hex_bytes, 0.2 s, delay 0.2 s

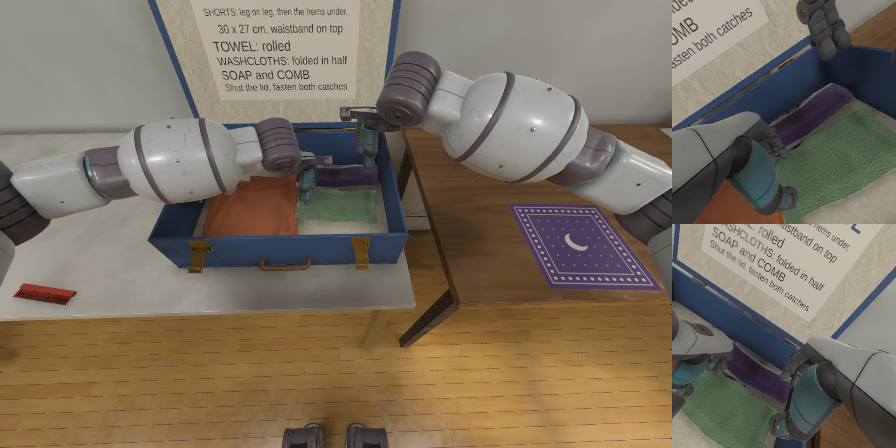R 76 420 515, -4 100 -1, -8 1 100, 56, tips 21 20 153, 30 96 155, 5 97 155. L -82 545 510, 4 99 -10, -5 -10 -99, 48, tips 21 -24 153, 30 -92 155, 6 -92 154. Base. Head 0 54. Camera 625, 0 81 58, 100 0 0

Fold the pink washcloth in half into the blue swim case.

8008008008008008008618008008008008008008008008008028107E080D7FF800997800800800800800800800800800800800800800800
